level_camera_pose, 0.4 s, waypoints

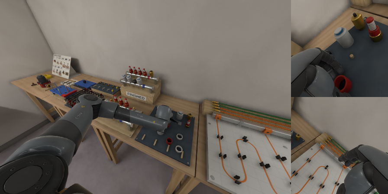R 470 173 101, 0 100 -1, 38 1 93, 96, tips 17 -13 122, 29 106 123, 6 107 125, -18 107 121. L 155 557 452, 0 100 0, -44 0 -90, 43, tips 17 -17 123, 26 -77 124, 6 -77 124, -13 -40 66. Base. Head 22 36. Camera 577, 0 58 81, 100 0 0
R617543275500600499538501593096t500500500i500500500m500500500r500500500 L539639363500600500456500410043t500500500i500500500m500500500r500500500 B500500500 E500500

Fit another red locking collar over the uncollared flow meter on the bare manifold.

L539639363500600500456499410029t500492500i500507500m500508500
